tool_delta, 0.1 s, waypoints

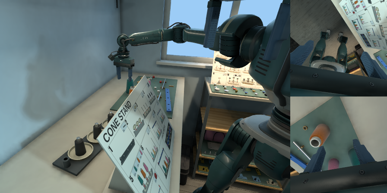R -109 312 911, 1 100 1, -88 0 47, 64. L 161 38 304, 0 100 0, -46 0 89, 110. Base. Camera 1295, 1 42 91, 100 -3 0

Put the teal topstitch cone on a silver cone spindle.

R448519499501501500500 L500500500 B500500500
